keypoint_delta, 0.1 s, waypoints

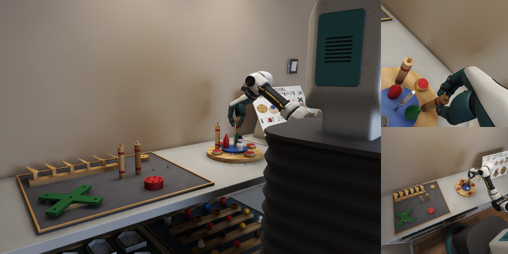R 206 260 1343, -2 100 -2, -73 0 68, 13, tips 14 33 124, 24 61 125, 6 61 125, -10 41 58, -21 40 53. Base. Camera 1205, 0 20 98, 100 0 0

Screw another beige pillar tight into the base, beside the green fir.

R499499501476500502527501498t501509498i499496499m500496499r500501498l500501498 B500500499
